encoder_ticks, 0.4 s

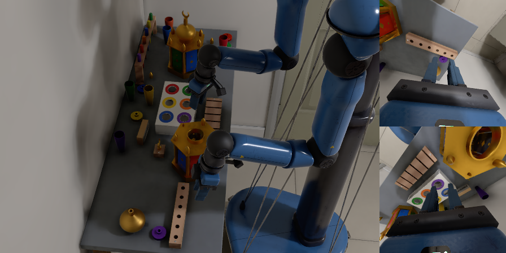R joints -15 -11 127 -6 -107 59, 377 -161 200, 17 -6 -98, 72 69 8, 27. L joints -1 -7 120 0 -99 -3, 431 213 187, 24 0 -97, 6 100 2, 27. Torso joints 815. Base. Camera 592 1054 1404, -11 -67 -73, -99 16 0
1878,1920,3490,1976,831,2718,27,2042,1963,3417,2045,924,2016,27,815,0,0,2048

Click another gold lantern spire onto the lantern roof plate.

1992,1914,3470,1996,875,2818,31,2042,1963,3416,2044,925,2016,27,815,0,0,2048
